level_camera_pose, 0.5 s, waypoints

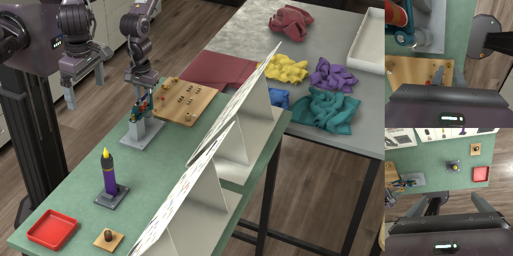R -269 719 1019, 0 100 0, -44 0 -90, 110. L -168 996 1371, 0 100 0, -90 0 43, 25. Base. Camera 1047, 0 63 77, 100 0 0
R433680505500600500456500410110 L458749593500600500410500543025 B500500500

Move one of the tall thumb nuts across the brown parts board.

R433680504500600500456500410110 L458754592500600501410500543025
